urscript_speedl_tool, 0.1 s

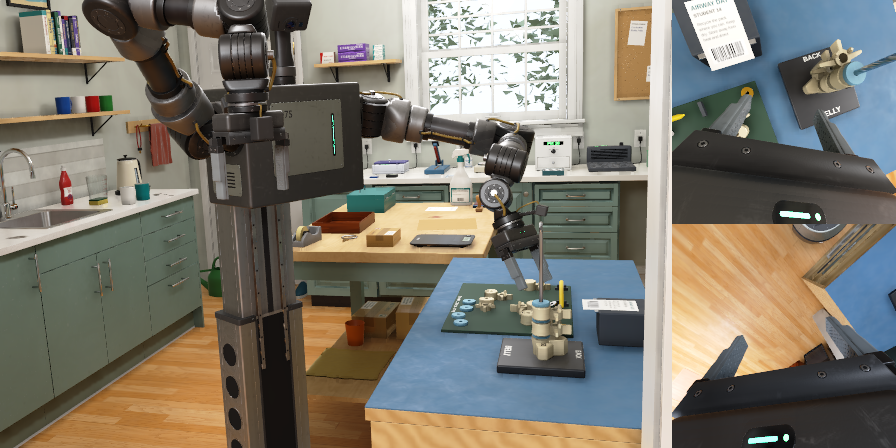R -143 146 1178, 0 100 0, 74 0 67, 110. L 418 435 1568, 31 87 -37, -75 -1 -67, 87. Base. Camera 577, -1 18 98, 100 5 0

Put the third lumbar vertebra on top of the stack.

speedl(in_tool([0.000, 0.000, 0.000, 0.00, 0.00, 0.00]), a=5) # right
rq_move(0) # right
speedl(in_tool([-0.075, -0.118, 0.020, 0.61, -0.33, -1.38]), a=5) # left
rq_move(52) # left
set_base([0.000, 0.000, 0.00])
